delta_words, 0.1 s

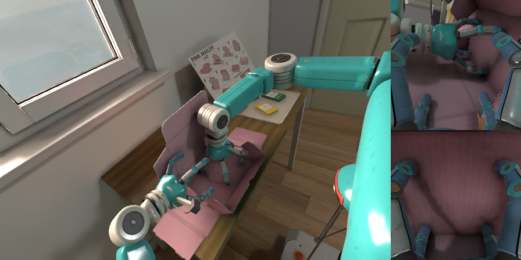R -11 520 430, 0 100 0, -99 0 -14, 118, tips 0 -65 123, 66 0 123, 0 66 122, -66 0 122. L -85 416 335, 58 29 76, 57 52 -63, 112, tips 0 63 123, 62 0 123, 0 -62 123, -59 0 124. Base. Camera 1273, -13 61 78, 98 20 0

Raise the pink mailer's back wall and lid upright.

R right 2 up 15 away 1 close 11t500504501i494500500m500493501r507500501 L left 1 down 6 away 1 tipnear 1 tipright 1 open 1t500500500i500500500m500500500r487500496
